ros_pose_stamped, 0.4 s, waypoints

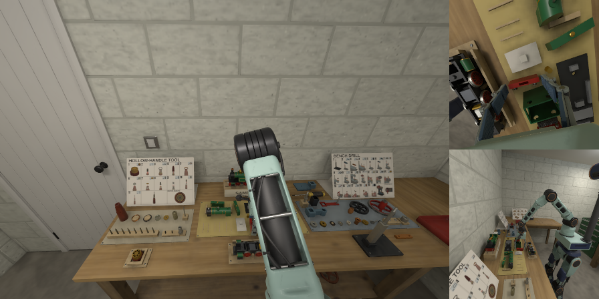R 514 -31 37, 1 -1 -100, 100 -7 1, 86. Base. Camera 11 133 759, 88 -3 -48, -3 -100 0
pose: {position: {x: 0.5141, y: -0.0311, z: 0.0366}, orientation: {x: 0.730, y: 0.683, z: 0.000, w: 0.006}}
gripper: {position: 0.0857}
base: {forward: 0.0000, left: 0.0000, turn_left: 0.000}

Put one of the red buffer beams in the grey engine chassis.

pose: {position: {x: 0.5144, y: -0.0310, z: 0.0342}, orientation: {x: 0.730, y: 0.683, z: 0.001, w: 0.006}}
gripper: {position: 0.0617}
base: {forward: 0.0001, left: 0.0001, turn_left: 0.000}
